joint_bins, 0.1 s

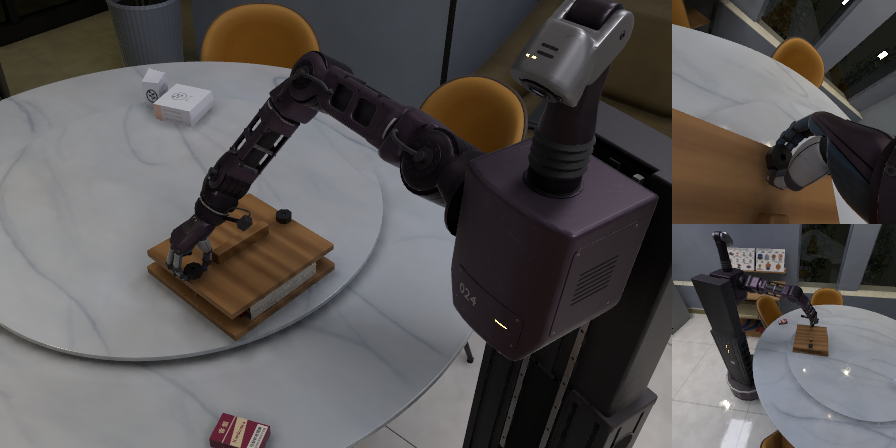R joints 38 93 -94 78 12 13 81, 310 -563 90, 0 0 -100, 100 -6 0, 30, tips 12 18 105, 20 61 106, 5 61 106, -8 34 56, -18 33 50. Torso joints 755. Base. Camera 625 412 1020, -43 -65 -63, -84 54 2

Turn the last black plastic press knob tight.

128 128 128 128 128 128 128 46 129 128 126 127 132 127 128 132 127 128 128 127 128 128 128 128 128 128 128
